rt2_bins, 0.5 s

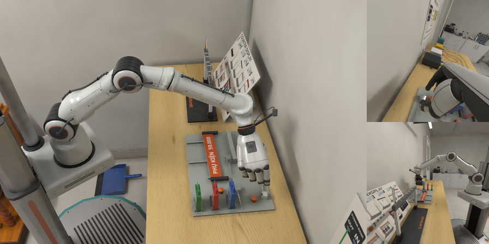R 591 -575 117, 25 -17 -95, -61 -80 -1, 18, tips 21 39 176, 22 94 178, 9 62 106, -14 57 94, -31 55 84. Base. Camera -112 -1056 1168, 42 60 -68, 80 -60 -3

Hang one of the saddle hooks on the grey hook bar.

0 120 112 106 123 125 116 221 128 128 128 129 128 128 128 128 128 128 128 128 128 128 128 128 128 128
